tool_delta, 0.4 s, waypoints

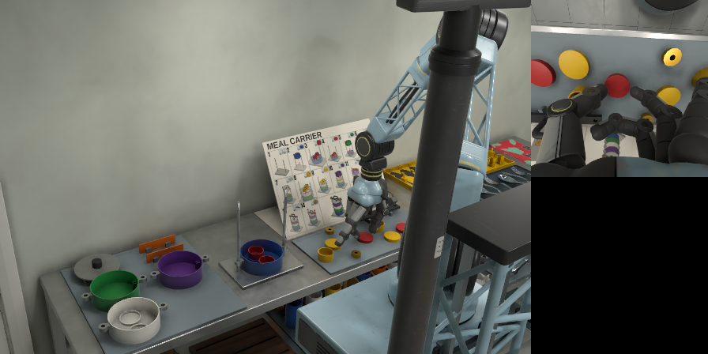R 318 928 1513, 0 100 -1, -85 0 -53, 38, tips 0 -33 176, 30 123 158, 0 28 178, -30 -26 119. Base. Camera 972, 1 45 89, 100 -2 0

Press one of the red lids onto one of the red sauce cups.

R500500504500500500499t500499500i500500500m500500500r500500500 B500500500
